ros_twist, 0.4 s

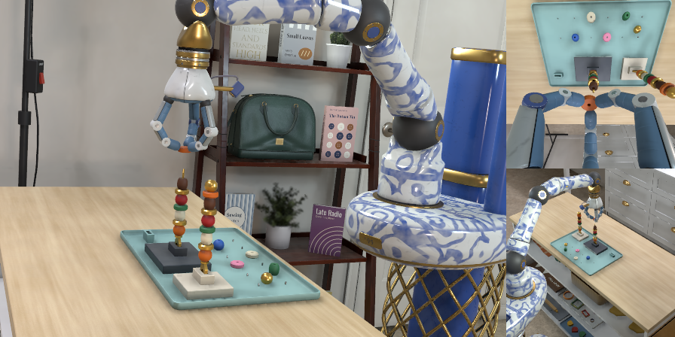R 621 -98 214, -1 -1 -100, 74 67 -2, 19, tips 0 -19 133, 14 8 132, -16 9 133. Camera 1315 866 406, -66 -73 -18, -75 65 9

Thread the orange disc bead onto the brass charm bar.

twist: {linear: {x: 0.007, y: 0.010, z: -0.003}, angular: {x: -0.01, y: 0.00, z: 0.01}}
gripper: {position: 0.004}
thumb: {thumb_x: 0.000, thumb_y: 0.000, thumb_z: 0.000}
index: {index_x: 0.000, index_y: 0.000, index_z: 0.000}
middle: {middle_x: 0.000, middle_y: 0.000, middle_z: 0.000}
